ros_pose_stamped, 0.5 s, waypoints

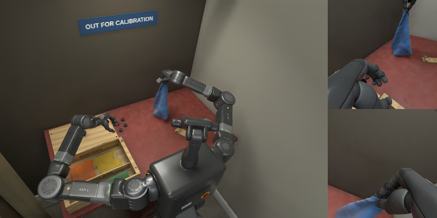R 615 -244 1190, 32 -8 -94, 93 -17 33, 0, tips 14 39 126, 24 47 125, 6 52 126, -10 43 56, -22 42 51. L 457 161 1105, -26 -47 -84, -84 55 -5, 30, tips 15 -24 124, 24 -69 125, 6 -70 125, -10 -40 66, -22 -39 60. Base. Camera -318 369 2026, 59 -41 -69, -49 -87 9
right_pose: {position: {x: 0.6155, y: -0.2442, z: 1.1901}, orientation: {x: 0.758, y: 0.630, z: 0.099, w: 0.136}}
right_gripper: {position: 0.0000}
right_thumb: {thumb_x: 0.0136, thumb_y: 0.0387, thumb_z: 0.1257}
right_index: {index_x: 0.0243, index_y: 0.0474, index_z: 0.1248}
right_middle: {middle_x: 0.0060, middle_y: 0.0515, middle_z: 0.1258}
right_ring: {ring_x: -0.0101, ring_y: 0.0428, ring_z: 0.0555}
right_little: {little_x: -0.0218, little_y: 0.0416, little_z: 0.0507}
left_pose: {position: {x: 0.4573, y: 0.1613, z: 1.1046}, orientation: {x: 0.450, y: -0.848, z: 0.155, w: 0.233}}
left_gripper: {position: 0.0300}
left_thumb: {thumb_x: 0.0149, thumb_y: -0.0243, thumb_z: 0.1241}
left_index: {index_x: 0.0239, index_y: -0.0691, index_z: 0.1252}
left_middle: {middle_x: 0.0062, middle_y: -0.0696, middle_z: 0.1251}
left_ring: {ring_x: -0.0100, ring_y: -0.0402, ring_z: 0.0658}
left_little: {little_x: -0.0216, little_y: -0.0393, little_z: 0.0596}
base: {forward: 0.0000, left: 0.0000, turn_left: 0.000}

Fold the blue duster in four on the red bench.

right_pose: {position: {x: 0.5933, y: -0.2339, z: 1.2409}, orientation: {x: 0.720, y: 0.667, z: 0.130, w: 0.141}}
right_thumb: {thumb_x: 0.0161, thumb_y: 0.0585, thumb_z: 0.1190}
right_index: {index_x: 0.0217, index_y: 0.0402, index_z: 0.1220}
right_middle: {middle_x: 0.0054, middle_y: 0.0434, middle_z: 0.1216}
right_ring: {ring_x: -0.0103, ring_y: 0.0430, ring_z: 0.0552}
right_little: {little_x: -0.0212, little_y: 0.0412, little_z: 0.0514}
left_pose: {position: {x: 0.4550, y: 0.1224, z: 1.1140}, orientation: {x: 0.503, y: -0.791, z: 0.224, w: 0.268}}
left_gripper: {position: 0.0302}
left_thumb: {thumb_x: 0.0150, thumb_y: -0.0241, thumb_z: 0.1242}
left_index: {index_x: 0.0239, index_y: -0.0692, index_z: 0.1252}
left_middle: {middle_x: 0.0062, middle_y: -0.0697, middle_z: 0.1251}
left_ring: {ring_x: -0.0101, ring_y: -0.0402, ring_z: 0.0659}
left_little: {little_x: -0.0214, little_y: -0.0393, little_z: 0.0596}
base: {forward: 0.0001, left: -0.0001, turn_left: 0.000}
